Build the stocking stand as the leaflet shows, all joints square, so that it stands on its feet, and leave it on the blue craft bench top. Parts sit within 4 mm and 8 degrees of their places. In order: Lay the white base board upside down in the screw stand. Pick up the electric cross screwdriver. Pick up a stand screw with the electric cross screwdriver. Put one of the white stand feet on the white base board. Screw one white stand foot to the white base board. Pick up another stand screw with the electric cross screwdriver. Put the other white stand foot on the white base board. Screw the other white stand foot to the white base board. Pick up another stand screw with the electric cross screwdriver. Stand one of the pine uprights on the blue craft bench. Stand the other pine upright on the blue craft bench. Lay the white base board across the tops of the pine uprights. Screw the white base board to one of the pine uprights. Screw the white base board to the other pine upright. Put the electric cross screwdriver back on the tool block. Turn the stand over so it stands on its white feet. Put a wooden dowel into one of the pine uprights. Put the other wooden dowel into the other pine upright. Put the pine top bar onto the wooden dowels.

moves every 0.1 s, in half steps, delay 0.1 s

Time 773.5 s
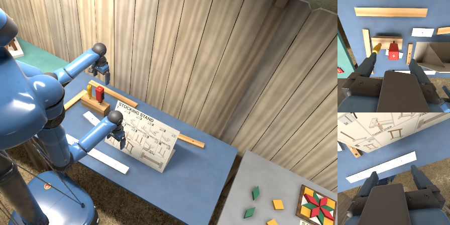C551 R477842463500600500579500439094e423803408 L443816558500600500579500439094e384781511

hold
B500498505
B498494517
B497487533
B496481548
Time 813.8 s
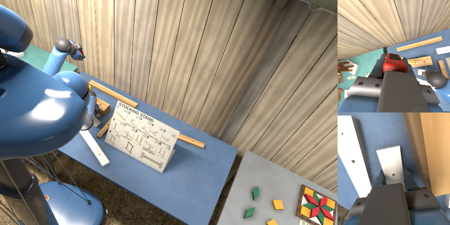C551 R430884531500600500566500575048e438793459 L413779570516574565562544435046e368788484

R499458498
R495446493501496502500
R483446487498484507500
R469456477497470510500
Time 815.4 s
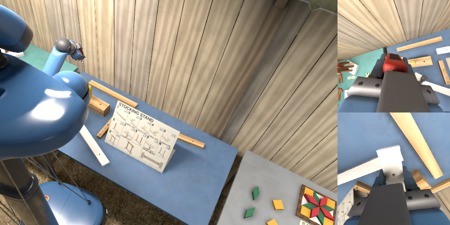C551 R400867534505600502449501586048e425790460 L413779570516574565562544435046e368788484

R483528500497476510500
R491532499498488505500
R497534499
R499534498
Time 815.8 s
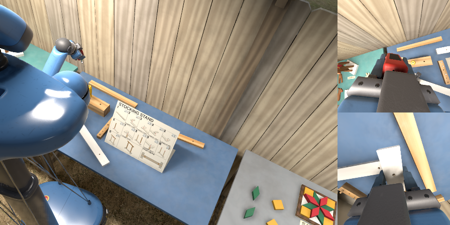C551 R398874534500600500438500579048e424787464 L413779570516574565562544435046e368788484

R500524500
R500514500
R500506500
hold
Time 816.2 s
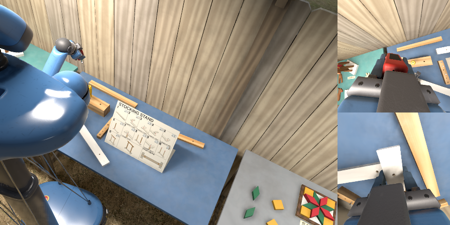C551 R398878535500600500438500579048e423786466 L413779570516574565562544435046e368788484

R501498497
hold
hold
hold
R498500501
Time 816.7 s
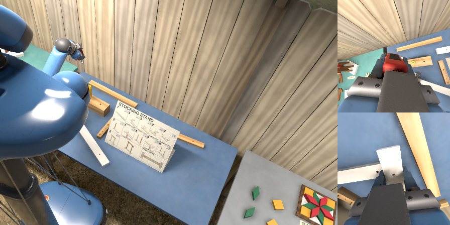C551 R398878534500600500438500579048e423786466 L413779570516574565562544435046e368788484

R500504500
R499508498
R499510498
R499508498
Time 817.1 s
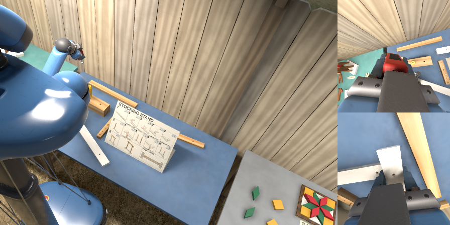C551 R398880534500600500438500579048e423785467 L413779570516574565562544435046e368788484

R499506498
R500504500
R500502500
R500502500
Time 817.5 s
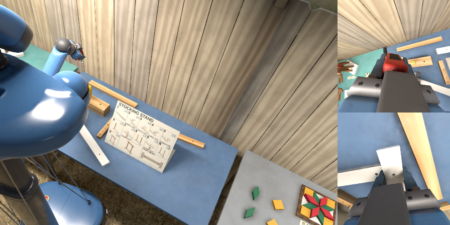C551 R398881534500600500438500579048e422784468 L413779570516574565562544435046e368788484

hold
hold
R501500497500500500523
hold
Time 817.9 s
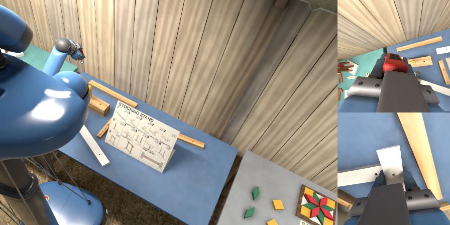C551 R398881534500600500438500579048e422784469 L413779570516574565562544435046e368788484

hold
hold
hold
hold
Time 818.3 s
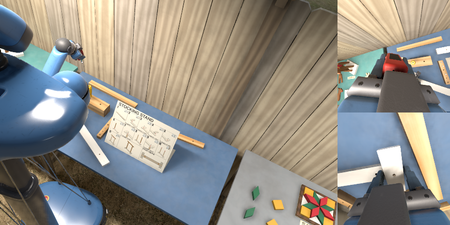C551 R398881534500600500438500579071e422784468 L413779570516574565562544435046e368788484

hold
R498490501
R500478500
R499462498
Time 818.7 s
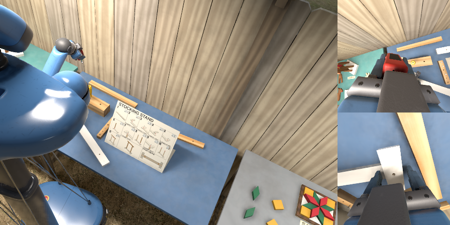C551 R398879535500600500438500579071e423785467 L413779570516574565562544435046e368788484

R501450497501502502500
R507452491499508504500
R517462481500518506506
R526478472499534509500
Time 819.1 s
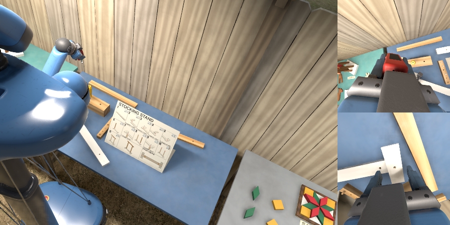C551 R400869533497600501444498583071e427791459 L413779570516574565562544435046e368788484

R536490464500546513500 L499498498
R541494460500550513500 L495506491495498498500
R542494458499552509500 L489518481487494492500
R543492459498554505500 L480542460476490485500
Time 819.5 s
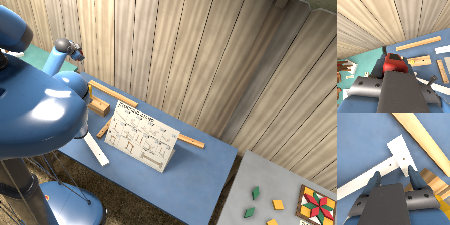C551 R408867524489599503478495597077e434798446 L412781568516577562564539434046e367789484

R541494460499556503500 L473566442468486482500
R539496461498556501500 L477578430469482483500
R537496461497554499500 L485584422474478486500
R537498461497554497500 L491586420484478491500
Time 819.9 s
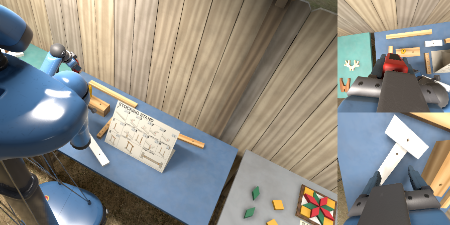C551 R417866516490599506520496598077e438801434 L408798554520587546577515438046e359795474

R537504461496554495500 L490588423490478495500
R536510458494554494500 L482592430487478498500
R530514453494554494500 L472592444481478500500
R523522450492552494500 L465580466475482500500
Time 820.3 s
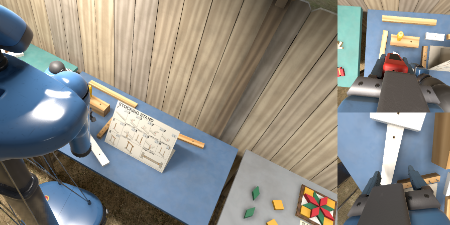C551 R425868506497600505558498581077e440803425 L404819539514591539587508450046e351801460

R518526449492546496500 L465562485471486497500
R513522459492534496500 L478544497480492498500
R507516472495520498500 L494530500
R501508485497508499500 L499518498500500500500
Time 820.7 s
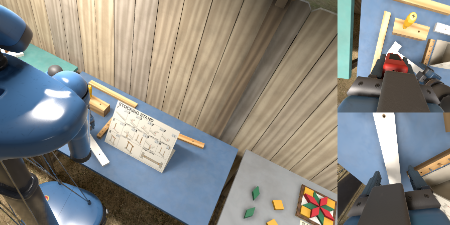C551 R428873498500600500578500563077e441803419 L399830537513596527590500456046e349801459

L499510498
R499498498500500500500 L499504498500500500500
hold
hold
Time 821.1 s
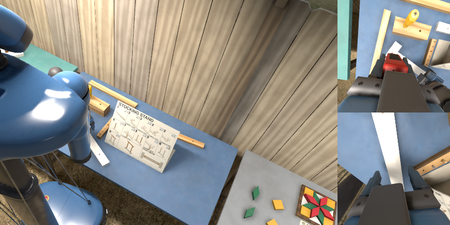C551 R428873497500600500578500562077e442803419 L399832537513596527590500456046e348801459

hold
hold
R500508500
R500520500 L501500497
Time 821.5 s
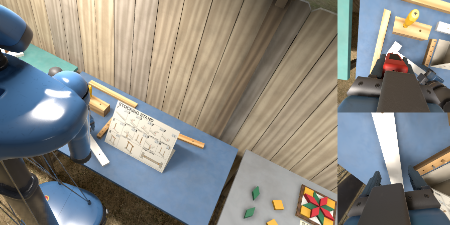C551 R428874497500600500578500562077e442803419 L399832537513596527590500456046e348801459

R498530501501500502500 L501504497
R498536501 L501506497
R498534501 L499506498
R500528500 L499506498
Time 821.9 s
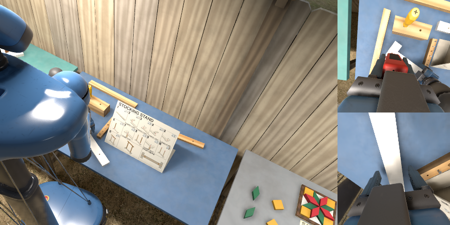C551 R427881497499600500578500562077e441803421 L399834536513596526590500456046e348802458

R499524498 L499504498
R499520498
R500516500 L500498500
R500510500 L500498500
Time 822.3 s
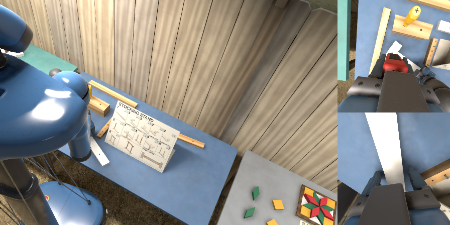C551 R427886497499600500578500562077e441803422 L399835536513596527590500456046e348802458

hold
hold
R499500498500500500460
R499500498500500500460
R500500500500500500460
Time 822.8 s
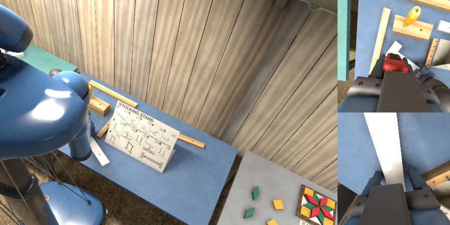C551 R427887497499600500578500562072e441803422 L399835536513596527590500456046e348802458

R500498500500500500460
R500498500500500500460
R500498500500500500490
R500498500500500500490
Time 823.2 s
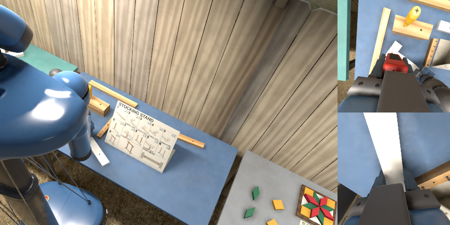C551 R427887497499600500578500562049e441803422 L399835536513596526590500456046e348802458

R500498500500500500490
hold
hold
hold
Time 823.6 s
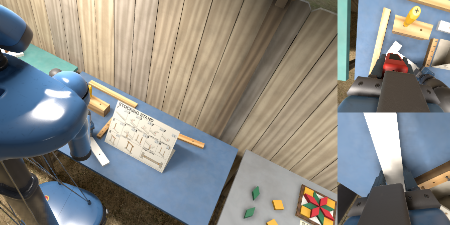C551 R427887497499600500578500562049e441803422 L399835536513596527590500456046e348802458

hold
L499500498
L499506498
L499510498
